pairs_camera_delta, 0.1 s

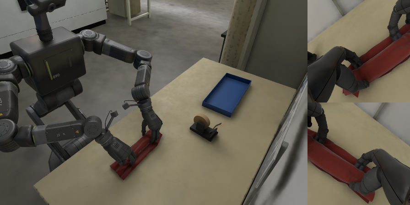R -116 245 906, 10 67 74, 86 32 -41, 39, tips 16 16 125, 24 70 125, 8 69 127, -10 43 56, -22 42 51. L -22 170 996, -12 84 53, -68 -46 57, 38, tips 18 -12 125, 24 -67 126, 7 -65 127, -10 -43 56, -22 -42 51. Base. Camera 1592, 0 -76 -64

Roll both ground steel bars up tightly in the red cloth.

R: position x=-31 y=-16 z=+20 rotation rx=+0.2 ry=-0.3 rz=+0.0 grip=-15 thumb thumb_x=+3 thumb_y=+47 thumb_z=-17 index index_x=-2 index_y=-20 index_z=-6 middle middle_x=-2 middle_y=-23 middle_z=-10 ring ring_x=+0 ring_y=-1 ring_z=+0 little little_x=+0 little_y=+0 little_z=+0 | L: position x=-30 y=-17 z=+18 rotation rx=+0.2 ry=+0.0 rz=+0.4 grip=-15 thumb thumb_x=+2 thumb_y=-50 thumb_z=-17 index index_x=-3 index_y=+23 index_z=-8 middle middle_x=-2 middle_y=+23 middle_z=-11 ring ring_x=+0 ring_y=+0 ring_z=+0 little little_x=+1 little_y=+1 little_z=+1 | base forward=+0 left=+0 turn_left=+0.0
